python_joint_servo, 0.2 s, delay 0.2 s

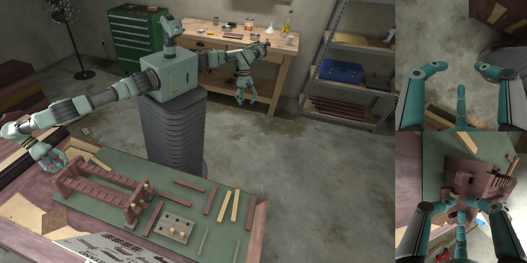R joints 128 78 86 67 -55 -133 -102, 40 -689 146, 59 32 -74, 77 5 64, 23, tips 0 -19 146, 17 10 146, -17 10 146. L joints 101 60 -81 138 -123 113 -57, 386 238 273, 26 -5 -97, -14 -99 2, 59, tips 0 37 146, 33 -19 147, -33 -19 147. Torso joints 333. Base. Camera 934 -697 969, -52 53 -67, 70 72 3
right.servo_j([2.230, 1.362, 1.500, 1.172, -0.958, -2.314, -1.785])
right.gripper.move(0.023)
right.move_thumb(0.000, -0.019, 0.146)
right.move_index(0.017, 0.010, 0.146)
right.move_middle(-0.017, 0.010, 0.146)
left.servo_j([1.764, 1.039, -1.408, 2.400, -2.153, 1.974, -0.988])
left.gripper.move(0.059)
left.move_thumb(0.000, 0.037, 0.146)
left.move_index(0.033, -0.019, 0.147)
left.move_middle(-0.033, -0.019, 0.147)
torso.move(0.333)
base.move(0.000, 0.000, 0.000)

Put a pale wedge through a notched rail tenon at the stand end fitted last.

right.servo_j([2.427, 1.438, 1.356, 1.085, -0.854, -2.446, -1.032])
right.move_thumb(0.000, -0.020, 0.146)
left.servo_j([1.764, 1.039, -1.408, 2.399, -2.153, 1.974, -0.989])
left.gripper.move(0.060)
left.move_thumb(0.000, 0.038, 0.146)
